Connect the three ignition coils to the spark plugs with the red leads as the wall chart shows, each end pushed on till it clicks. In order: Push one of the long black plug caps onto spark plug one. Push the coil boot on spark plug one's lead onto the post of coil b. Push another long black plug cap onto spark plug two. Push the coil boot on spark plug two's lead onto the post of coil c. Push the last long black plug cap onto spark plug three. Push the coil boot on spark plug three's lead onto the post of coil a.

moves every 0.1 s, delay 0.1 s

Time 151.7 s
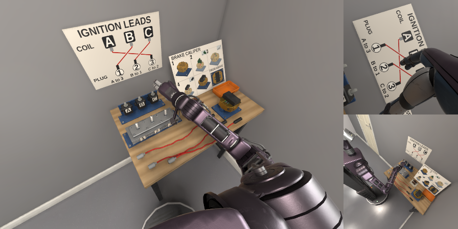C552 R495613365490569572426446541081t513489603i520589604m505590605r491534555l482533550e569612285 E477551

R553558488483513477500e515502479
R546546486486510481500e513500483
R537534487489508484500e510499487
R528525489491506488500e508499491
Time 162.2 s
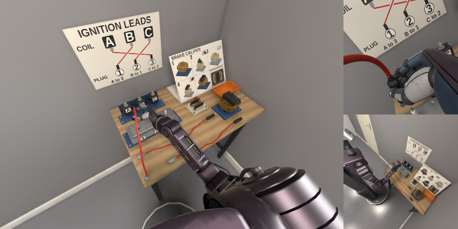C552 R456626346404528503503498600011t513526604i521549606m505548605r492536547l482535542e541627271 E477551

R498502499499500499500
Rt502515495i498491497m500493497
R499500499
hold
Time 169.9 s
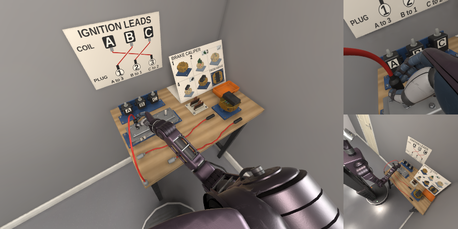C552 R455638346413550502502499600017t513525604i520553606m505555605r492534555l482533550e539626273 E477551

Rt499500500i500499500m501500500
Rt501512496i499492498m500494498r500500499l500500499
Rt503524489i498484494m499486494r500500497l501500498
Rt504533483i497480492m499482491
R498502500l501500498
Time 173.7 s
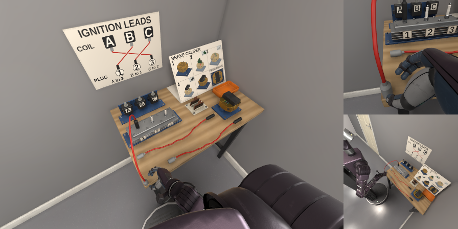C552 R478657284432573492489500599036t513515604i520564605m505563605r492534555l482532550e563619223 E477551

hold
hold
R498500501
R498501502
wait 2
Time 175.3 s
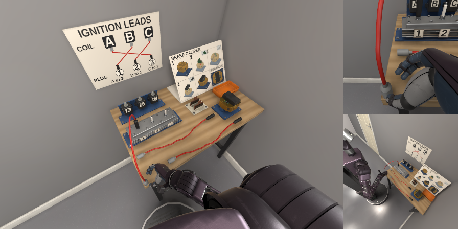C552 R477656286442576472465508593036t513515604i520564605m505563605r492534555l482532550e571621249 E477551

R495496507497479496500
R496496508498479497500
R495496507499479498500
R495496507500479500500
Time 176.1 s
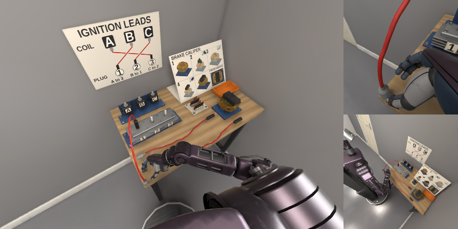C552 R475653290468578446422511561036t513515604i520564605m505563605r492534555l482532550e571613282 E477551

R496500502505481506500
R496501501506482507500
R496502500507483509500
R496502499507483510500
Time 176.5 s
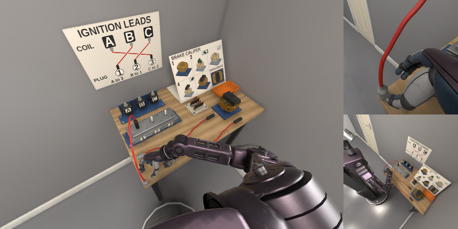C552 R474653291476580445408500540036t513515604i520564605m505563605r492534555l482532550e569610288 E477551

R496503498507484511500
R497503498508484511500
R497504497508485512500
R498504496508486513500
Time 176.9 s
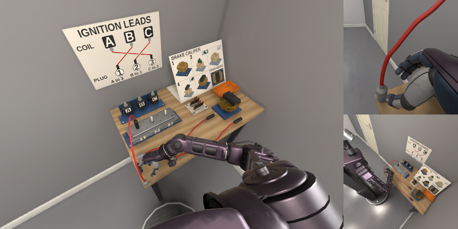C552 R473655290476581447403483519036t513515604i520564605m505563605r492534555l482532550e567611290 E477551

R498504496508487514500
R499504496508488513500
R499504497507489511500
R499504497505492509500
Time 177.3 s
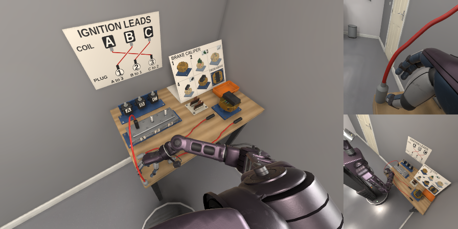C552 R472656289470582451406465500036t513515604i520564605m505563605r492534555l482532550e565613287 E477551

R498503498503495506500
hold
hold
hold
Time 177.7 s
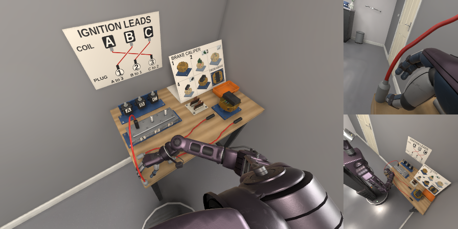C552 R472657288467581452409459493036t513515604i520564605m505563605r492534555l482532550e564615286 E477551

hold
hold
R500500499
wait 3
R500499498499502498500
R500499497498505497500
R501499497496510495500
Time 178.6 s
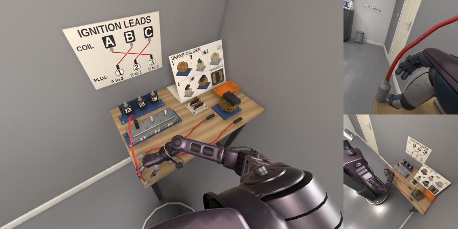C552 R472657288467581452408461496036t513515604i520564605m505563605r492534555l482532550e565614286 E477551

R501499496494513493500
R502498495493516492500
R502498495493517492500
R503499495493518493500
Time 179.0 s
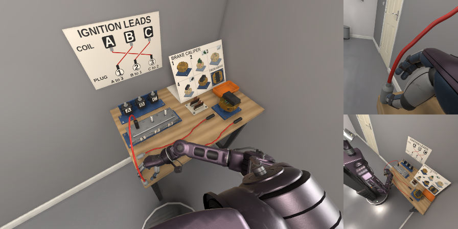C552 R473656287466580451406470517036t513515604i520564605m505563605r492534555l482532550e570612284 E477551

R503499495493519494500
R503499495493519495500
R503499495493519496500
R503500496493519496500
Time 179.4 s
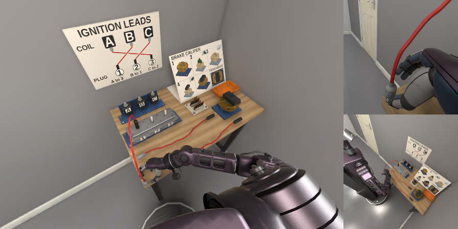C552 R474656285460579453412480542036t513515604i520564605m505563605r492534555l482532550e575612279 E477551

R503500496494519497500
R503501497494520498500
R503502497494520498500
R503502497494520498500
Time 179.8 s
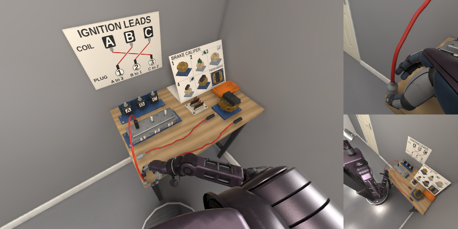C552 R476656284451576458425487565036t513515604i520564605m505563605r492534555l482532550e577616265 E477551

R502502497495520499500
R502503498495521500500
R502504499495520500500
R502504499495520500500
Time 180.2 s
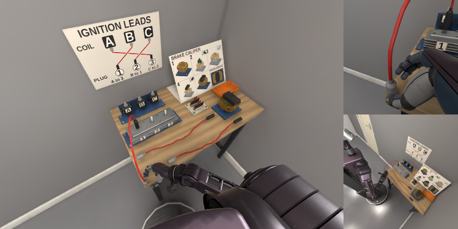C552 R477657284441574467446493584036t513515604i520564605m505563605r492534555l482532550e574620247 E477551

R501504499496520501500
R500504499496520501500
R500504499497519501500
R499503499498514501500
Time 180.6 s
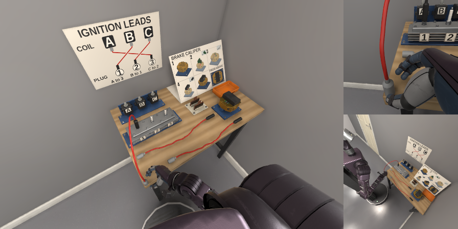C552 R477658284433571480469498595036t513515604i520564605m505563605r492534555l482532550e565620228 E477551

R499503499498510501500
R499502500499506500500
hold
hold
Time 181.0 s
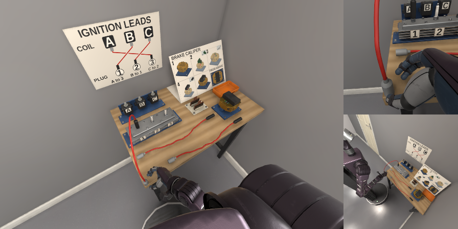C552 R477659284431571485479499598036t513515604i520564605m505563605r492534555l482532550e561620222 E477551

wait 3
R498501501
hold
R498500501
hold
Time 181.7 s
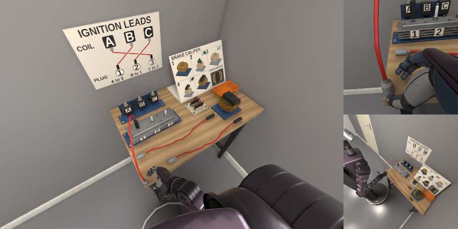C552 R477659284431571485479499598036t513515604i520564605m505563605r492534555l482532550e560620222 E477551

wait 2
R493506499499500501500t499504500i500495500m500495500
R488511499499501502500
R485513498499501502500t499504501m500495500
R486512498t500503501i500496500m500495500
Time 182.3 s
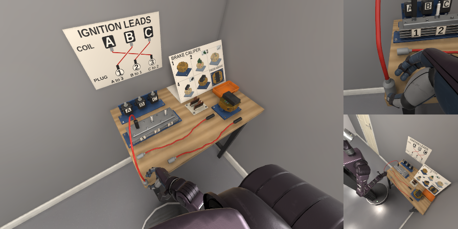C552 R474662284429569485479500598028t513518604i520559605m505559605r492534555l482532550e557621222 E477551

R491508498t500503500i500496500m500495500
R495504500t500505500i500496500m500495500
Rt500505500i500496500m500495500
Rt500505500i500496500m500495500
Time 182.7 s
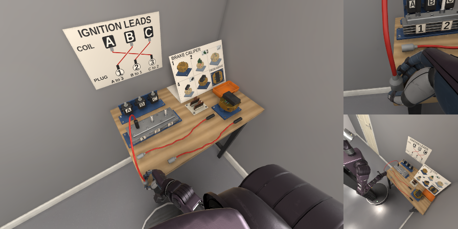C552 R472664284429569485479500598020t513522605i520555605m505554606r492534555l482532550e555622222 E477551

Rt500499499i500496500m500500499
Rt500499499i500495500
Rt500504499i499500500m500498499
R499500500t501514497i499498499m500493498r500500499l500501499
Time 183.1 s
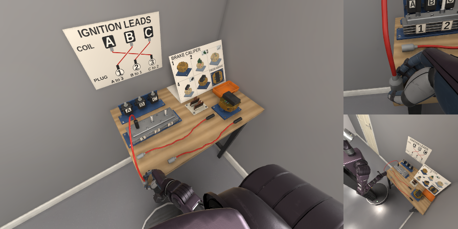C552 R471664284429569485479500598019t512521604i520551606m505553605r492534555l482532550e555622222 E477551

R499495500t502522494i499494497m500490497r500500497l501500498
R499487501t502524492i499490496m500489495
R501480508501501501500t502522493m500488495l501500498
R504477517502502502500t502521493m499488495r500500498l500500498e510501512
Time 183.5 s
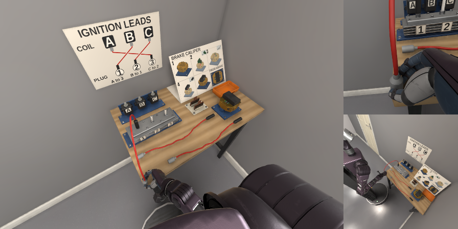C552 R471661284429569485479500598014t513525604i520552605m506552605r492534553l483533548e555621221 E477551

R506476530503503503500r500500498l500500498e518505529
R507474543504503504500r500500498l500500498e517507539
R506475552505504504500e508508541
R504476555504504503500r500500498l500501498
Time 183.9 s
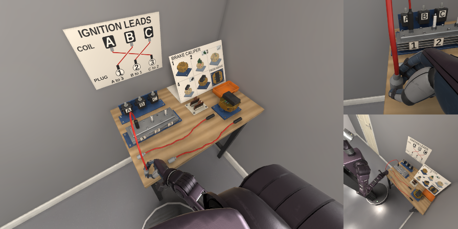C552 R474651297426566491483495598014t513524605i520551605m505551605r492533551l482533546e560624234 E477551

R501478556503504502500
R500479557502504501500
R498481557502504501500r500501498l500501499
R496481558501504500500
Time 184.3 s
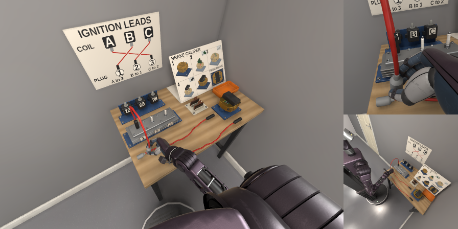C552 R474643318423564497489490599014t513524605i520551605m505551605r492533549l482534544e557627251 E477551

R493482558501504500500
R491482558501504499500
R488483558500504499500r499501499l500501499
R486484557499504498500
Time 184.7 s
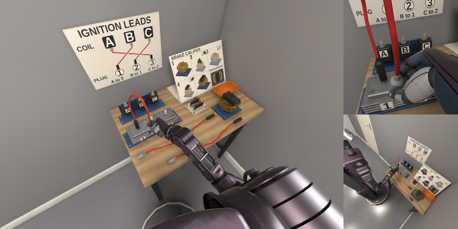C552 R472636341423564502493489599014t512524605i520551605m505551605r492534548l482535543e549626270 E477551

R484486556499504498500
R482486556499504497500
R479487556498504497500
R477488556497505496500
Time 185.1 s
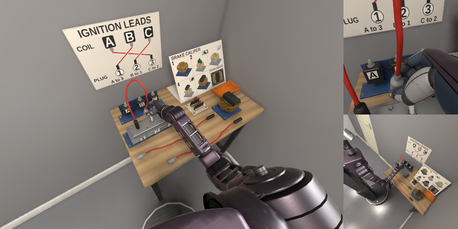C552 R465631363425566504498491600014t512524605i520551605m505551605r491535547l482535543e537620288 E477551

R475491553496505495500e467466548
R474495549495506493500e467460545
R478499539496505494500
R483504527497504495500
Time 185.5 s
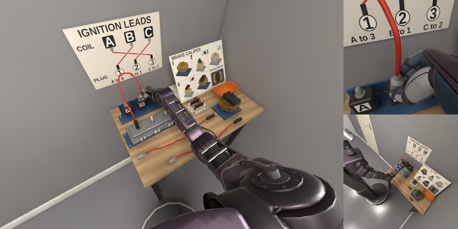C552 R456628383430571504504497600014t512524605i520551605m505551605r491535547l482535543e524605305 E477551

R490506513498503497500
hold
hold
Rt504521492m500488493r500501500
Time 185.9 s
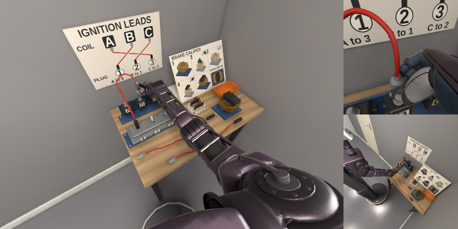C552 R453630389433574504506500600014t512524605i520551605m505551605r491535547l482535543e520601307 E477551

hold
hold
hold
hold
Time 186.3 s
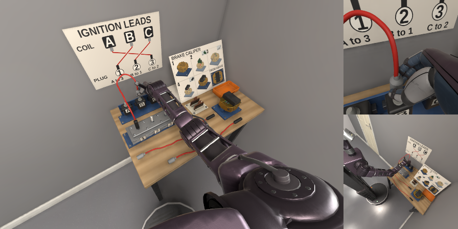C552 R453630389433574505507500600014t513524604i520551605m506550605r491536547l482535543e519602307 E477551

R500499497
hold
hold
hold
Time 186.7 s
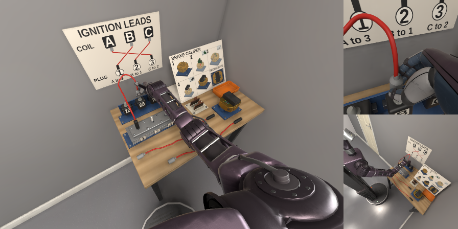C552 R453630388433574505507500600014t514524604i520551605m506550604r491536547l482535543e520602307 E477551

hold
hold
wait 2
R499502499504500497500
R500505499507500495500
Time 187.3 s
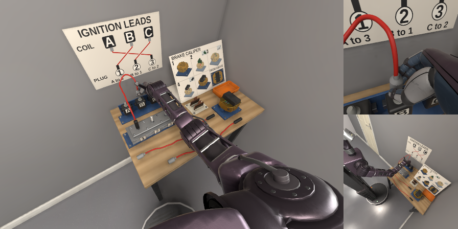C552 R453630388433574506507498600014t514524604i520551605m506550604r491536547l482535543e520602307 E477551

R499509499507500496500
R499510499
R499507499
hold
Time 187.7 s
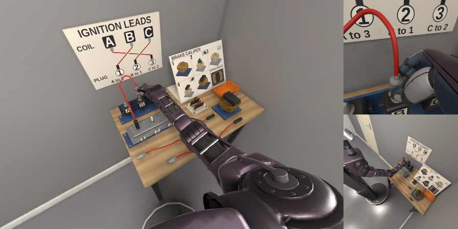C552 R453634389436576510506492599014t514524604i520551605m506550604r491536547l482535543e519603306 E477551

hold
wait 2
R499502498502500498500t502525491i498490497m498487494
R499505498504500496500t503534484i497485494m498483491
R499509498505500495500t503535483i497484494m499482490
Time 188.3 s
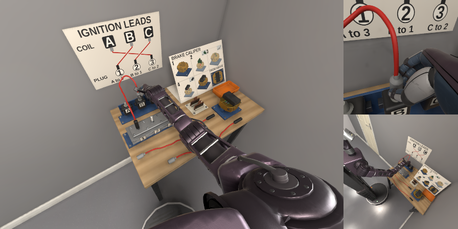C552 R453634389437577512506490599013t514525604i520552605m505550605r491536547l482535543e519604305 E477551

R499512498505500494500t503535483i497482493
R499516498505500494500
R499516499505500494500
R499515499
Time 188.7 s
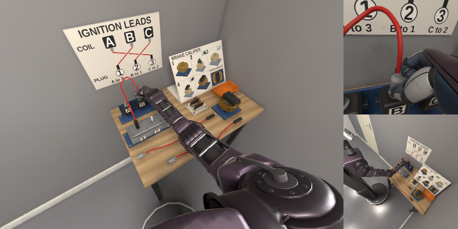C552 R453637389442580518505481598011t517526604i523551605m504550605r491536547l482535543e517605305 E477551

hold
Rt498532484i494483492m500481489
hold
hold
hold
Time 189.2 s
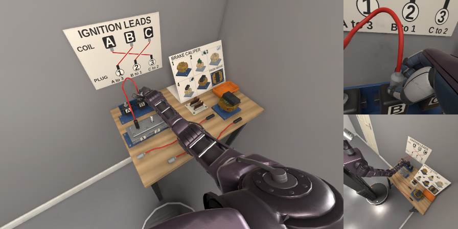C552 R453638389443580519505480598012t517527604i522552605m505550605r491536547l482535543e517605305 E477551

hold
R500503499t498523491i496487495m500486493
R502497498t499507498i499496499m500496498
R507495496t500498500i500501500m499501500
R514492494499500500500t500497500i500503500m499503500
R526488488498498500500t499495500i500504499m500505500
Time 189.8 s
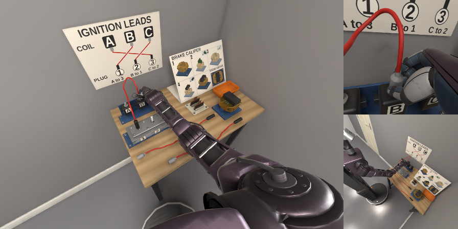C552 R455637387444581518505481598015t518526604i523555606m505552605r491536547l482535543e521607302 E477551

R537485481496495499500t497489500i499508498m500511500r500498502l500499501
R545486475494492498500t497491500i497508499r500498505l501498504
R550488473493491498500t497494500i498506500m500507500r500499504l500499503e560503496
R552490472493490497500t498498500i498501500r500500503l500499505
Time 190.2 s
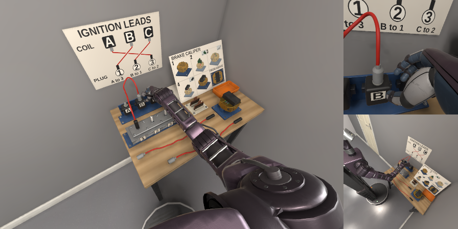C552 R469632381445583510498487599034t515516604i521564605m505562605r492534550l482534545e539610301 E477551

R555491471493491496500t498499500i499499500r500500502l500499503
R556493472494491496500l501499503
R556494473495492496500r500500502
R556496474496492495500
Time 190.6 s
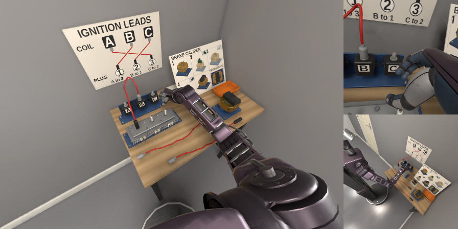C552 R490630370449586497486495599036t513515604i520564605m505564605r492534553l482533549e561608297 E477551

R557497476497493494500r500500502l500500501
R559499477497493494500r500500502
R558500479498494494500
R559502481499494493500
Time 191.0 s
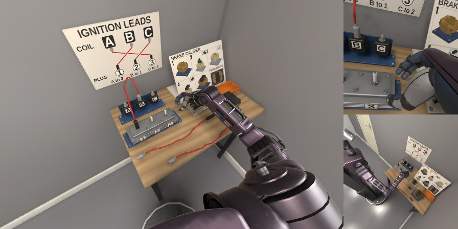C552 R513629361456589490477500597036t513515604i520564605m505564605r492534555l482533550e581600290 E477551

R559503482500494492500
R559505484500494491500
R558507486501494491500
R559510490502494490500
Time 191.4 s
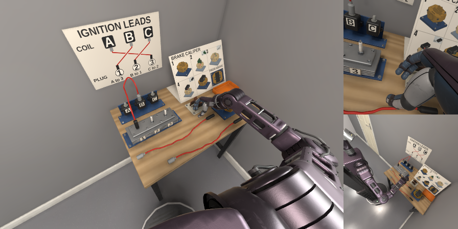C552 R536631355466593487470502595036t513515604i520564605m505564605r492534555l482533550e596587281 E477551

R558512492503494489500
R558515496504495488500
R556517499506495486500
R553520503508495485500
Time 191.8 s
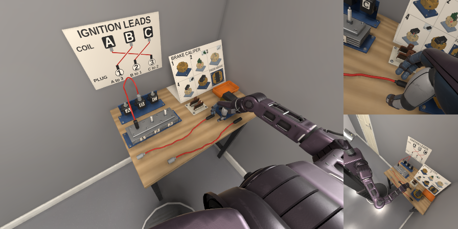C552 R560636353481598490463502593036t513515604i520564605m505564605r492534555l482533550e603580275 E477551

R551523506509494483500
R545524510511494482500
R538524512512495482500
R529523514513496482500
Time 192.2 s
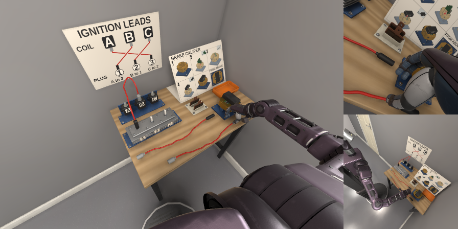C552 R579645357503600503456499590036t513515604i520564605m505564605r492534555l482533550e602582273 E477551

R523522514513496483500
R517521514513496483500
R514520514513496484500
R509518512510497487500
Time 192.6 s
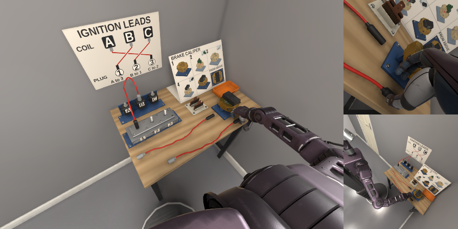C552 R590654363524595520451494587036t513515604i520564605m505564605r492534555l482533550e599589273 E477551

R505515510507498491500
R501509506504499495500
hold
hold
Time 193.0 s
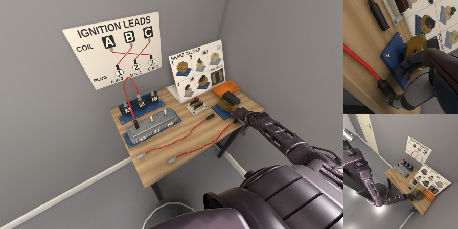C552 R592659367533590529448492585036t513515604i520564605m505564605r492534555l482533550e596594274 E477551

hold
R499500499
R499501500t500505500i500496500m501496500
R501507500500499500500
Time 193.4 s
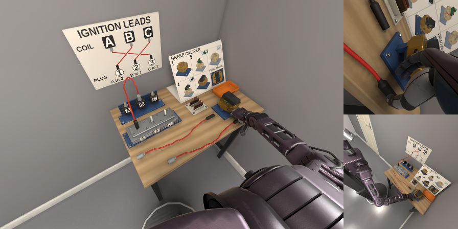C552 R592659367533590529448492585035t513516604i520563605m505563605r492534555l482533550e596594274 E477551

R503513502i500496500m500496500
R504517502t500503500i500496500m500496500
R503516502t500503500m500496500
R501510501t500503500i500497500m500496500
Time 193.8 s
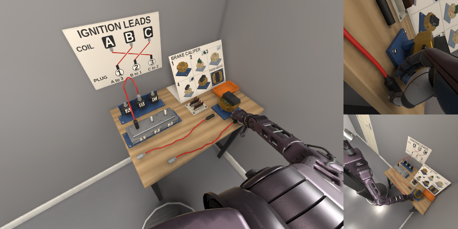C552 R594665368532590529447492584025t513520604i520558605m505558605r492534555l482533550e594594278 E477551

R500504500t500503500i500497500m500496500
Rt500503500i500497500m500496500
Rt500503500i500497500m500501500
Rt500499500i500497500
